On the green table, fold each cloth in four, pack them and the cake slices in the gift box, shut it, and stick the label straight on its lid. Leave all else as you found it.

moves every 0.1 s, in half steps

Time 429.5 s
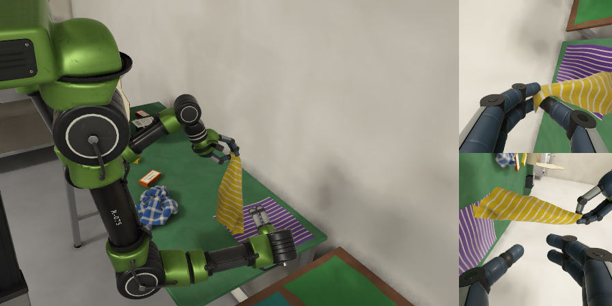C531 R538702490476510596474404503029t500476646i512522646m488523646e465676411 L519675537578550538466584458000t500505645i512498646m488498647e409674502

R465522486512512546500 L496486496
R467522487512512546500 L496486496503502500500
R469522487514512544500 L496486496503502500500
R471520489512514543500 L496486496503502500500
R469520493511514544500 L496486496504502502500
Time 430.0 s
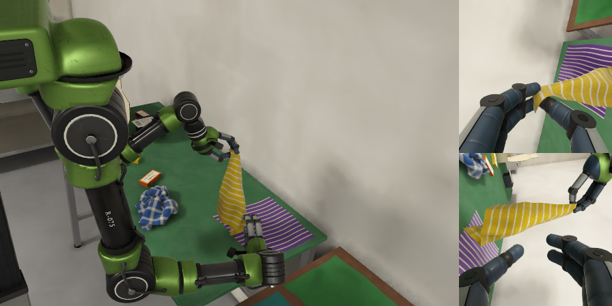C531 R533706488483495598504400496029t500476646i512522646m488523646e460677409 L519672536578550538465585461000t500505645i512498646m488498647e410673502

R468520494511514544500 L496488496
R466520498509514546500 L496488496503502500500
R466522501509514546500 L496488496503502500500
R464522505509514546500 L497488494504502499500
R464522508509514546500 L497488494
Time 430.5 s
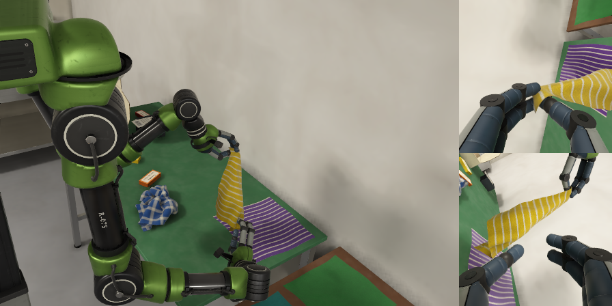C531 R526711488499484599539409486029t500476646i512522646m488523646e454677407 L518669535578549538464586463000t500505645i512498646m488498647e411673502

R461522511509514546500 L497488494504502502500
R461520511511512544500 L496488496504502502500
R463518512511514544500 L497488497
R465518513509514546500 L497490497503502500500
R464516514509514546500 L499490499503500500500
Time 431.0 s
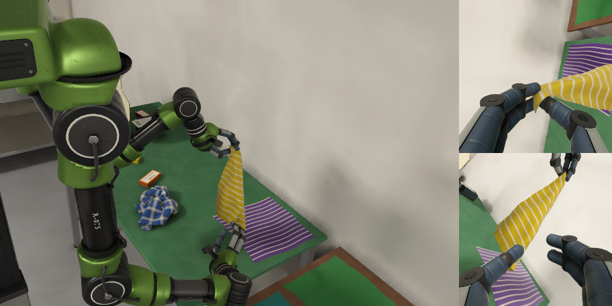C531 R520715490513479597562425476029t500476646i512522646m488523646e448677405 L518667535578549539463586466000t500505645i512498646m488498647e412673502

R464516514509514546500 L497492500503500500500
R464514517511514544500 L497492500503500500500
R464514517511514544500 L496492498503502500500
R462512518511514544500 L496490498504502502500
R462514518509514546500 L497490500
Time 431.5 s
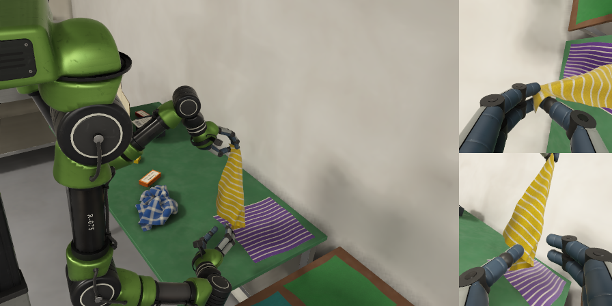C531 R512719494532480593581455462029t500476646i512522646m488523646e442677402 L518666535578548539462587468000t500505645i512498646m488498647e412673502

R464512520509514546500 L499492499503502500500
R464512522511514544500 L499492499503502500500
R465510524511514544500
R465508524511512544500 L497494500503500500500
R469506520508510539500 L497494500503500500500
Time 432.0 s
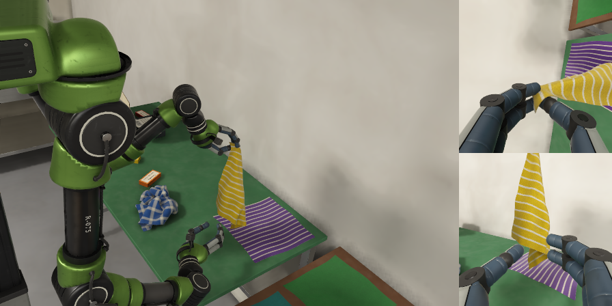C531 R506721498546486588586483452029t500476646i512522646m488523646e439677398 L518665535579548539462587470000t500505645i512498646m488498647e413673502

R477504516507508529500
R484502509505506517500
hold
hold
hold
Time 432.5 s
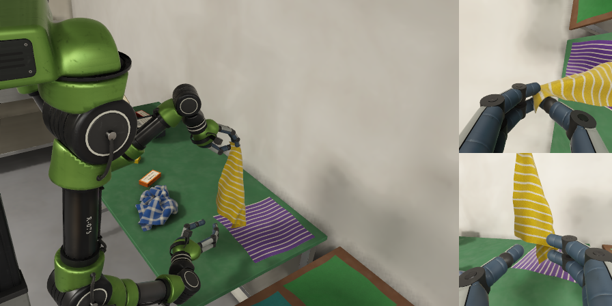C531 R503722501552491585585500448029t500476646i512522646m488523646e438676396 L518664535579548540462588471000t500505645i512498646m488498647e413672502

hold
hold
hold
hold
hold
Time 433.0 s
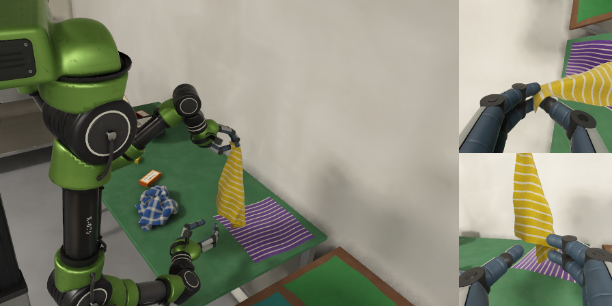C531 R503722501552491585585500448029t500476646i512522646m488523646e438676396 L518664535579548540462588471000t500505645i512498646m488498647e413672502

hold
hold
hold
hold
L497498497497496497500
L497500497493490493500
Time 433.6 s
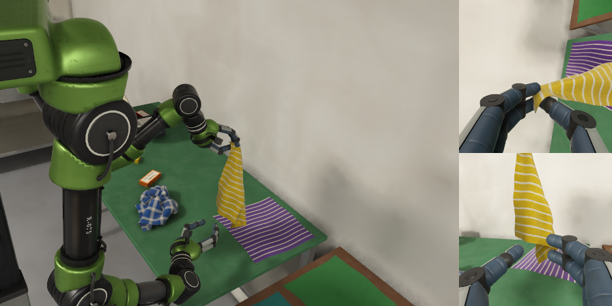C531 R503722501552491585585500448029t500476646i512522646m488523646e438676396 L518664535578547540462588470000t500505645i512498646m488498647e413673502

L497500497488482487500
L499500499484474482500
L499498499481470479500
L497498497478468479500
L497498497477470481500
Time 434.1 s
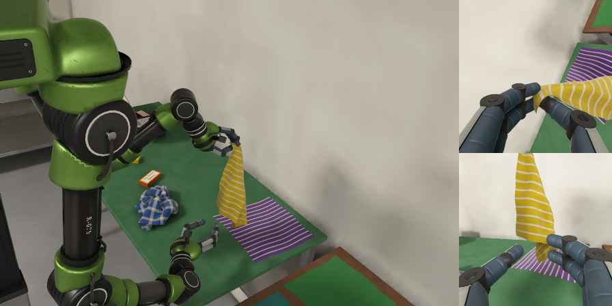C531 R503722501552491585585500448029t500476646i512522646m488523646e438676396 L519664534575543549482586453000t500505645i512498646m488499647e410673500

L497500497477470481500
L499500499477470481500
L499500499474472480500
L499498499474472480500
L499498499473472482500
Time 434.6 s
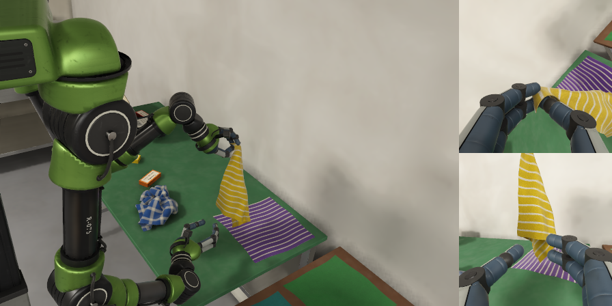C531 R503722501552491585585500448029t500476646i512522646m488523646e438676396 L519664534570543557503578438000t500505645i512498646m488499647e408674500

L497498497473472482500
L499498499471472483500
L499498499471474483500
L499498499470474484500
L497498500470474484500
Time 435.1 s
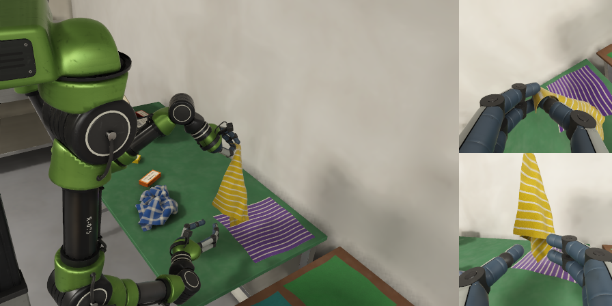C531 R503722501552491585585500448029t500476646i512522646m488523646e438676396 L519664534564547561525562426000t500505645i512498646m488499647e408674500

L497496500470474484500
L497496500470476484500
L499498499467476484500
L499498499467478484500
L499498499465478486500
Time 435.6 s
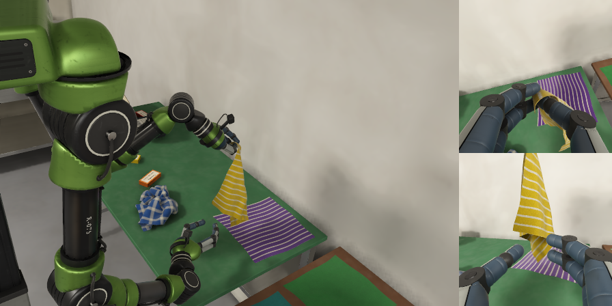C531 R503722501552491585585500448029t500476646i512522646m488523646e438676396 L519664534558556560547537420000t500504644i512498646m488499647e408674500

L497496500467478487500
L497496500467478487500
L499496501467478487500
L499498501464480487500
L497498500464480487500
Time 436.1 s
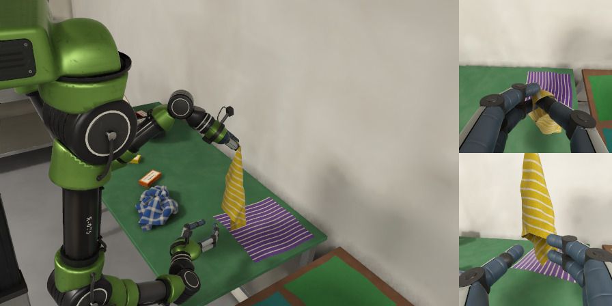C531 R503722501552491585585500448029t500476646i512522646m488523646e438676396 L519664534554565553562512422000t500504644i512497646m488499647e408674501

L497498500464480487500
L496496501464480487500
L496498501464482487500
L497498500469486490500t500474483
L497498500475488493500
